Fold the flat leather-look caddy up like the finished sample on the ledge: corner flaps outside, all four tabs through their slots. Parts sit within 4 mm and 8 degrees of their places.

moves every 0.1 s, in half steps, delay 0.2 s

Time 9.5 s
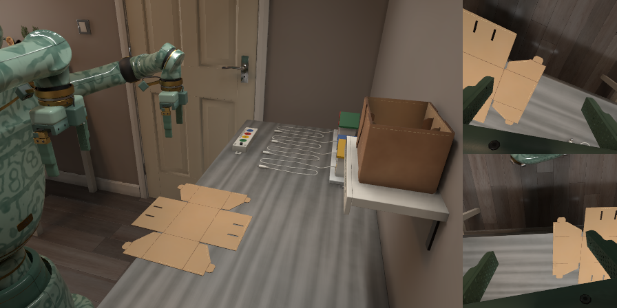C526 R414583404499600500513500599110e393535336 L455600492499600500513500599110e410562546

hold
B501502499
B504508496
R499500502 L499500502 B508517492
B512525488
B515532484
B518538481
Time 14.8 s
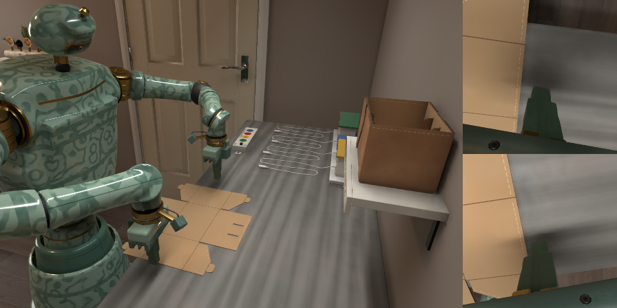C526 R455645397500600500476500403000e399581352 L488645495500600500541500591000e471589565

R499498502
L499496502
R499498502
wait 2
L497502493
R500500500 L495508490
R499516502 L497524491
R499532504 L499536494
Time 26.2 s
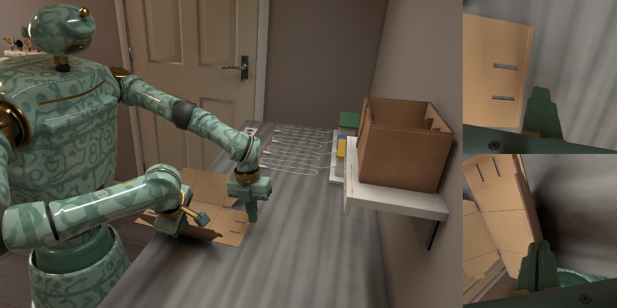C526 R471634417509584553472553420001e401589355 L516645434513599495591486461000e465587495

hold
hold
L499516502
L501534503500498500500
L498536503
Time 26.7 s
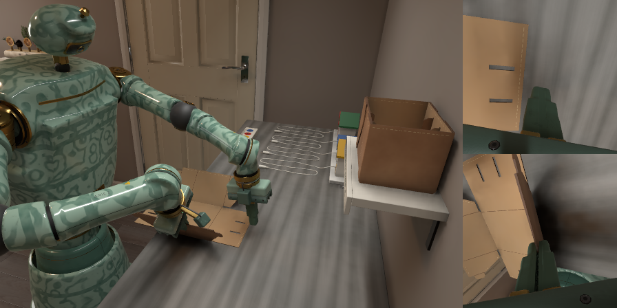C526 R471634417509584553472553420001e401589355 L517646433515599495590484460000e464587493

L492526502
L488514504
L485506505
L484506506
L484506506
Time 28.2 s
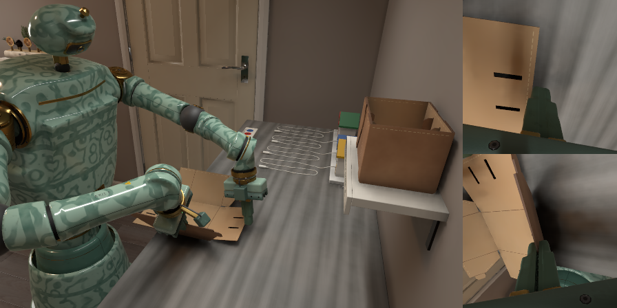C526 R470633417508584553473553420001e402589355 L513646435509597478591483462000e470594507

L466456509485492526500
L459454511500498522500
L451456513517500511500
L444464516529500500500
L430476519542500491500
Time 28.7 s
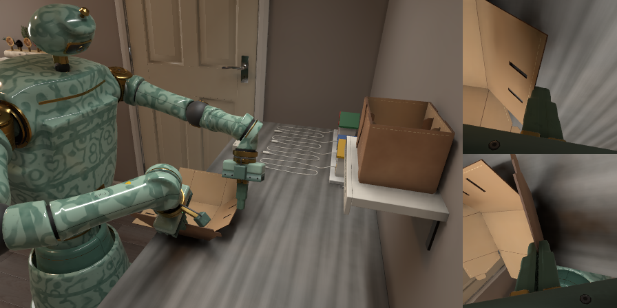C526 R470633417507584553473553420001e402588355 L505634438491594467595498469000e474592518

L423486523549500487500
L421494525539502487500
L423504526523502494500
L430516526
L437526523
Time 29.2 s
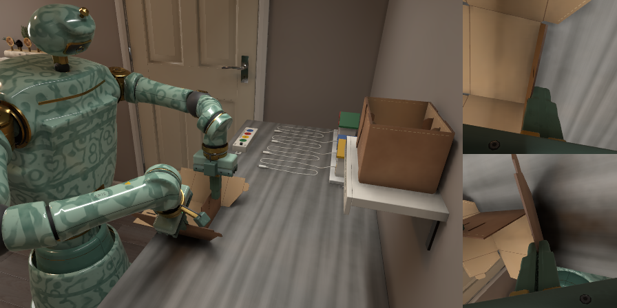C526 R470634417508584553473553420001e401589355 L486631444500600499595499468000e475584516

L445536519502500501500
L454542515
L465542513
L475538510
L487524506
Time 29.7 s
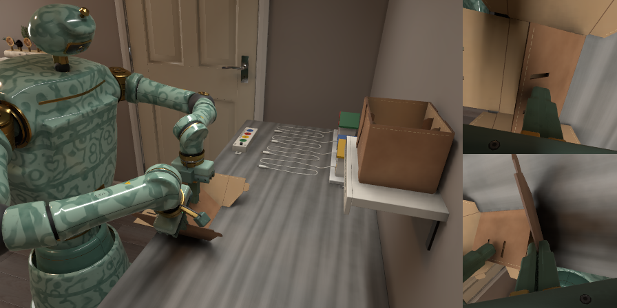C526 R471634417509584553473553420001e401589355 L472640449500600500595500468000e475589521

hold
L509482497
L522462493
L536452488
L545448486
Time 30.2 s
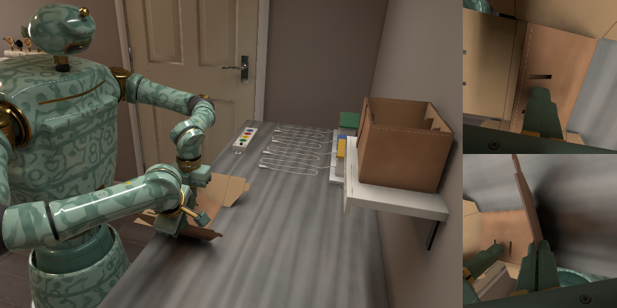C526 R471634417509584553473553420001e401589355 L473639449500600500595500468000e475588521

L540436486
L525428490
L489452502500498500500
L454484515501496503500
L430506523501496506500
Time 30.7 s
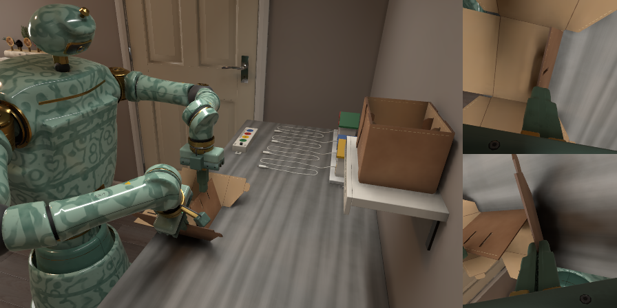C526 R471634417509584553473553420001e401589355 L479625446500600500595500468000e476577518

L418516527503496507500e504508519
L403524532503496509500e502514518
L392532534503496509500e500516514
L388538537503496509500e499520509
L391544536503494509500e498528503
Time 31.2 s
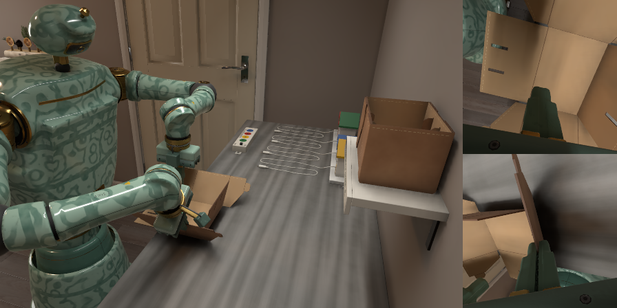C526 R471634417509584553472553420001e401589355 L457629454494600502596506472000e477579523

L404548530503494509500
L419550526503496509500
L439552520503498509500
L460550514503498507500
L478532507
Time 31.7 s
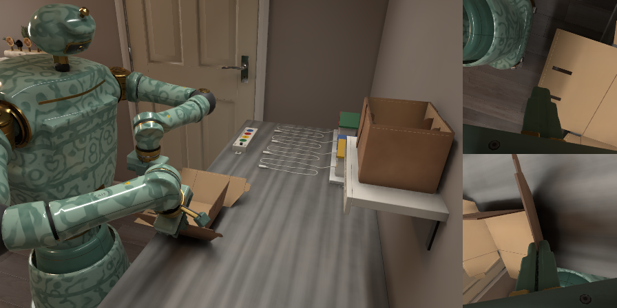C526 R471634417509584553472553420001e401589355 L434641461487599505596514476000e476587523

hold
hold
hold
L499518504
L500536507500498500500
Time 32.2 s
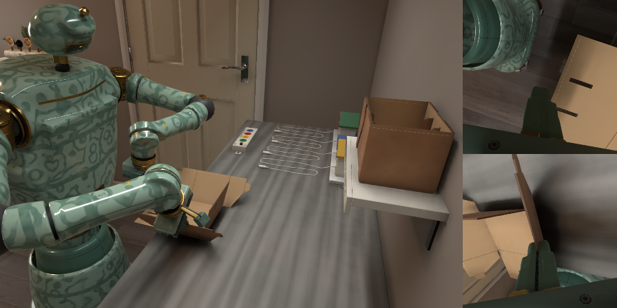C526 R471634417509584553472553420001e401589355 L431646462485599505596515476000e475590523

L504536505e493536510
L507524500e493526507
L509514497
L513504494
L512500496
